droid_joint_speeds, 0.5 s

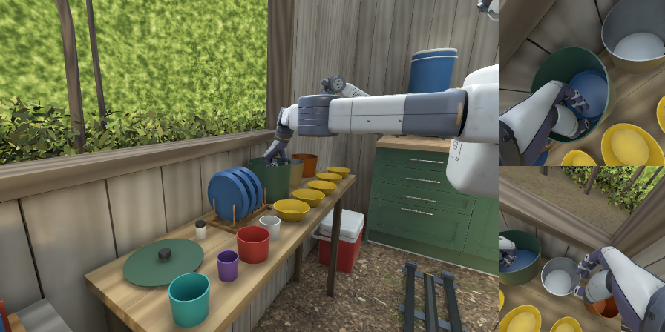R joints 77 52 -51 91 72 -80 37, 638 -280 285, 0 26 -97, 100 0 0, 20, tips 15 29 125, 24 65 126, 6 64 125, -10 40 67, -21 39 60. L joints 88 5 -92 61 75 -76 53, 640 -39 110, -32 3 -95, -94 8 33, 15, tips 14 -31 124, 23 -61 126, 7 -61 125, -10 -41 64, -21 -40 59. Torso joints 655. Base. Camera 226 785 362, 55 -80 -24, -82 -57 0

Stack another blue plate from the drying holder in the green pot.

[0.00, 0.00, 0.00, -0.01, 0.00, 0.00, 0.00, 0.79, 0.000, 0.000, 0.000, 0.000, 0.000, 0.000, 0.000, 0.000, 0.000, 0.000, 0.000, 0.000, 0.000, 0.000, 0.000, 0.29, 0.20, -0.09, 0.45, -0.13, -0.02, -0.15, 0.79, 0.001, 0.004, 0.000, 0.000, -0.007, 0.001, -0.001, -0.005, 0.000, 0.000, 0.002, 0.001, 0.000, 0.000, 0.000, -0.001, 0.000, 0.000, 0.000]
